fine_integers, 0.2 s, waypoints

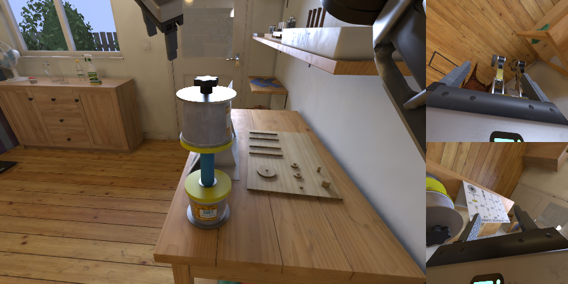R 631 -131 452, 63 -15 -76, 76 33 56, 72. L 326 209 278, 0 0 -100, 0 -100 0, 110. Base. Camera 123 -36 475, 80 -35 -48, -40 -92 0
63099,-13136,45230,14821,19742,3574,7209,32635,20921,27819,31390,78,21,11000,0,0,0

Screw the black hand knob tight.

64318,-12421,45629,13994,19557,4080,7209,32638,20916,27813,31389,79,16,11000,-20,9,0
